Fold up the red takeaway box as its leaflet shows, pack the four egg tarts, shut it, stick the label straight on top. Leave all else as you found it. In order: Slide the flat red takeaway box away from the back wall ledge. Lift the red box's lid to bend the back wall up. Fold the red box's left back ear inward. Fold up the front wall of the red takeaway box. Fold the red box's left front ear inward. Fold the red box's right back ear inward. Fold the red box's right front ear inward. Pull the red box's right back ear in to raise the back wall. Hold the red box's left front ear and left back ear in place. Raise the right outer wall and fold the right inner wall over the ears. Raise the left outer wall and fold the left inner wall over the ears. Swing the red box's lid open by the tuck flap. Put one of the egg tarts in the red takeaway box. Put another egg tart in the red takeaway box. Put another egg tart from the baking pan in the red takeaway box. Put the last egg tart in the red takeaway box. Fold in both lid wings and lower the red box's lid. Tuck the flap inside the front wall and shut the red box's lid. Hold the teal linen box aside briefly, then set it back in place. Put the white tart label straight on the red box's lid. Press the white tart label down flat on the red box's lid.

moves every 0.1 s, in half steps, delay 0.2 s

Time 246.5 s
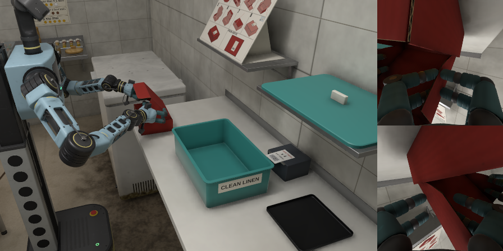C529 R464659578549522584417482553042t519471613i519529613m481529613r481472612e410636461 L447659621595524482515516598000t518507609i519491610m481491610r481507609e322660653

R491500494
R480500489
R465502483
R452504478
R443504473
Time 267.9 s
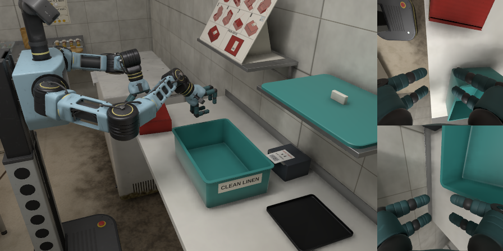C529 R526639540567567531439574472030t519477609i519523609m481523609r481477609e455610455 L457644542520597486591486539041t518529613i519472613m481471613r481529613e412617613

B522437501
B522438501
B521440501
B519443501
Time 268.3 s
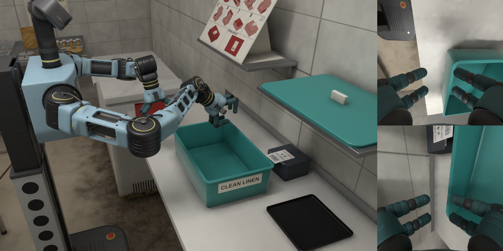C529 R545639518567567531439574472030t519477609i519523609m481523609r481477609e473610433 L475644520520597486591486539041t518529613i519472613m481471613r481529613e430617591

B518447501
L495498503 B516453501
B514460501
B511467501
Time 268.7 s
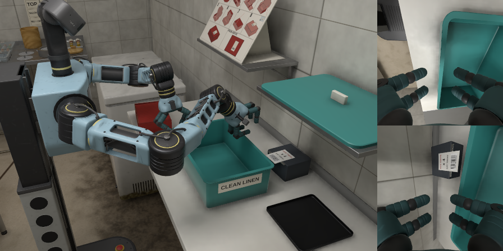C529 R560639500567567532439574472030t519477609i519523609m481523609r481477609e489610414 L491644502520597487591486539041t518529613i519472613m481471613r481529613e445617573

B509475500
B506484500
B503493500
hold
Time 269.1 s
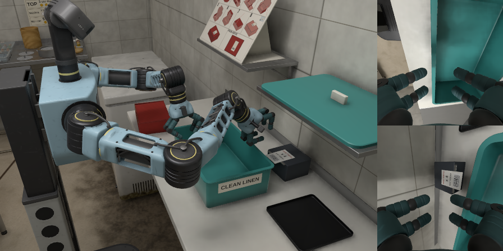C529 R568639491567567532439574472030t519477609i519523609m481523609r481477609e497610405 L499644493520597487591486540041t518529613i519472613m481471613r481529613e453617564

hold
hold
hold
hold
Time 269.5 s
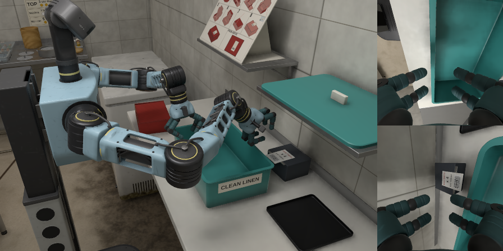C529 R568639491567567532439574471030t519477609i519523609m481523609r481477609e497610405 L498644493521597486591486540041t518529613i519472613m481471613r481529613e453617563

hold
hold
hold
L492512500t500497497i500503497m500503497r500497497
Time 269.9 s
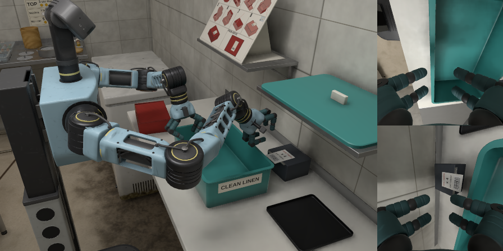C529 R568639491567567532439574472030t519477609i519523609m481523609r481477609e497610405 L499644493520597486591486540041t518529613i519472613m481471613r481529613e453617563

L488528499500502500500
L488556499
L492578500t501497498i500503498m500503498r500497498
L496588501t500496499i500504499m500503499r500496499
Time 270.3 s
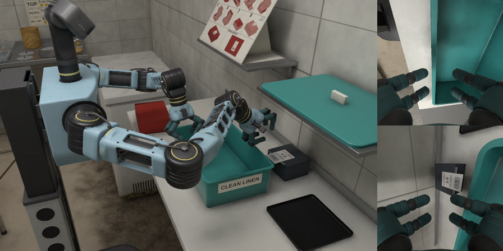C529 R568639491567567532439574471030t519477609i519523609m481523609r481477609e497610405 L498648493520597486591486539036t518526610i519474610m481474610r481526610e452619564

L496584499t500496499i500504499m500504499r500496499
L496566499t500495500i500505500m500504500r500495500
L496548501498500500500t500495500i500505500m500505500r500495500
L498528501t500495500i500505500m500505500r500495500
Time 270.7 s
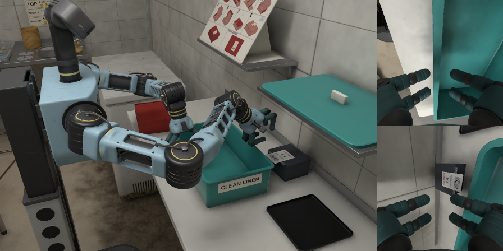C529 R568639491567567532439574471030t519477609i519523609m481523609r481477609e497610405 L497661492520597486591487539027t518521609i519478609m481478609r481522609e450625565

L498516501t500495500i500505500m500505500r500495500
Lt500495500i500505500m500505500r500495500
Lt500495500i500505500m500505500r500495500
Lt500495500i500505500m500505500r500495500
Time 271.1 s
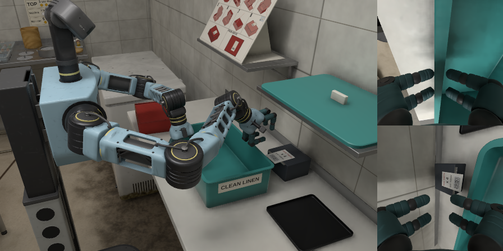C529 R568639491567567532439574471030t519477609i519523609m481523609r481477609e497610405 L497665492520597486591487539015t518515609i519484609m481484609r481516609e449626565

L498500501t500495500i500505500m500505500r500495500
Lt500495500i500505500m500505500r500495500
Lt500495500i500505500m500505500r500495500
Lt500500499i500505500m500505500r500495500
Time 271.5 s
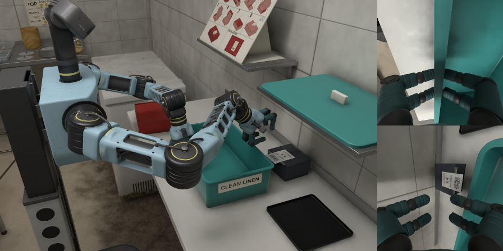C529 R568639491567567532439574471030t519477609i519523609m481523609r481477609e497610405 L497665492520597486591487539003t518509609i519490609m481489609r481510609e449626565

Lt500499499i500501499m500501499r500499499
Lt500497498i500503498m500503497r500498498
Lt500495497i500505495m500505495r500495495
Lt500495496i500506495m500507495r500493495
hold
L496498499r500495496
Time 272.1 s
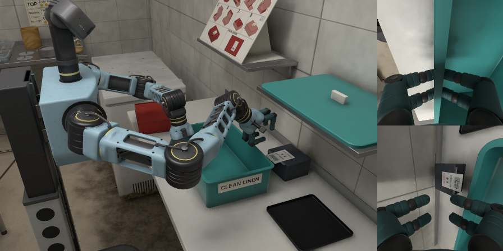C529 R568639491567567532439574471030t519477609i519523609m481523609r481477609e497610405 L498665492520597486591487539000t518507609i519493608m481492609r481507608e449626565

L490498498m500506496
L481498495
L466498489
L451498484
L437498480
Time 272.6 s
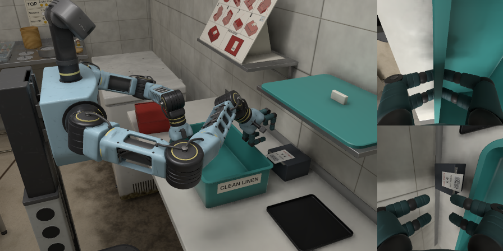C529 R568639491567567532439574471030t519477609i519523609m481523609r481477609e497610405 L496665492520597486591487539000t518507608i519493608m481492608r481507608e449627565

L428498476
L426498475
L428498476
L437498480
